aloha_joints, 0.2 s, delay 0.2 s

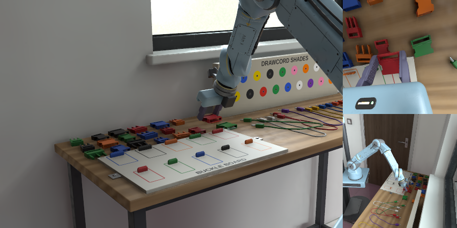R joints 15 43 -23 94 47 27 120, 628 -312 859, 47 -18 -86, -36 -93 1, 46. Torso joints 429. Base. Camera -1 738 1160, 58 -78 -24, -80 -60 -3
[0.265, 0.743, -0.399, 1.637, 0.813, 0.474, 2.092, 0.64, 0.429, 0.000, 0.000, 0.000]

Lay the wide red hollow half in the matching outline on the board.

[0.357, 0.675, -0.277, 1.786, 0.923, 0.361, 1.949, 0.51, 0.429, 0.000, 0.000, 0.000]
